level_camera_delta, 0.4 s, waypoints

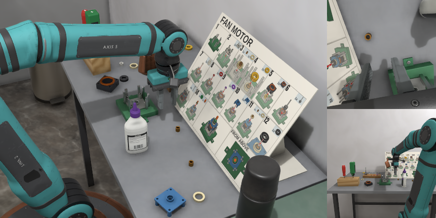R 13 798 1030, -1 100 1, -91 0 -41, 33. Camera 889, 0 62 78, 100 0 0

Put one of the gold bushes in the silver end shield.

R532548474499500499500
